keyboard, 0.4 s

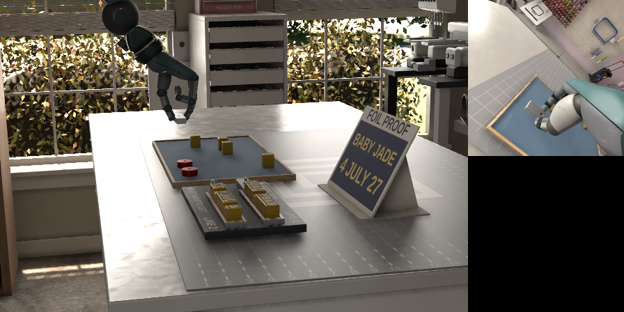R -119 268 1620, 0 100 0, 98 0 19, 7, tips 15 30 124, 16 60 125, 7 44 64. Base. Camera 348, 0 22 98, 100 2 0

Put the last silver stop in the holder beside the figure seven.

> x7 middle 0 1 -1 B -28 0 0.0
